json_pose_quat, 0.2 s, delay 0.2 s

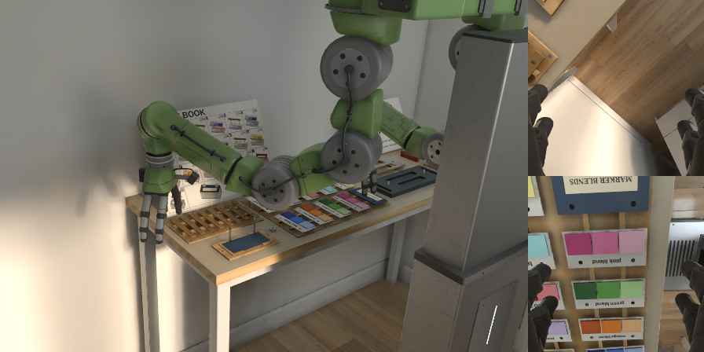R 423 -194 88, 0 0 -100, -100 -1 0, 125, tips 18 -71 147, 18 70 147, -18 70 147, -18 -70 147. L 449 420 109, 0 0 -100, -71 70 0, 126, tips 18 74 147, 18 -74 147, -18 -74 147, -18 74 147. Base. Camera -585 902 711, 73 -56 -39, -59 -81 4
{"right": {"position": [0.423, -0.194, 0.088], "rotation": [0.000, -0.710, 0.704, 0.000], "gripper": 0.125, "thumb": [0.018, -0.071, 0.147], "index": [0.018, 0.070, 0.147], "middle": [-0.018, 0.070, 0.147], "ring": [-0.018, -0.070, 0.147]}, "left": {"position": [0.449, 0.420, 0.109], "rotation": [0.002, 0.385, -0.923, 0.001], "gripper": 0.126, "thumb": [0.018, 0.074, 0.147], "index": [0.018, -0.074, 0.147], "middle": [-0.018, -0.074, 0.147], "ring": [-0.018, 0.074, 0.147]}, "base": [0.000, 0.000, 0.000]}

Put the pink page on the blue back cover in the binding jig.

{"right": {"position": [0.434, -0.207, 0.057], "rotation": [-0.001, -0.713, 0.701, 0.000], "thumb": [0.018, -0.071, 0.146], "index": [0.018, 0.070, 0.146], "middle": [-0.018, 0.070, 0.146], "ring": [-0.018, -0.070, 0.146]}, "left": {"position": [0.449, 0.419, 0.109]}}
